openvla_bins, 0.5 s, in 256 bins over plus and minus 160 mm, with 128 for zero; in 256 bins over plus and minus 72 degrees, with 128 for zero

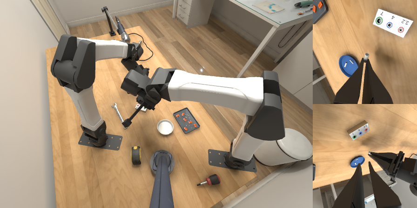R -54 -5 588, -10 -9 99, -84 -53 -13, 15. L -56 -60 711, 48 57 67, -85 10 52, 6. Camera 631, 0 -53 -85

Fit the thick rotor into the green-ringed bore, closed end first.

103 111 133 149 129 147 50 104 125 95 96 115 86 0
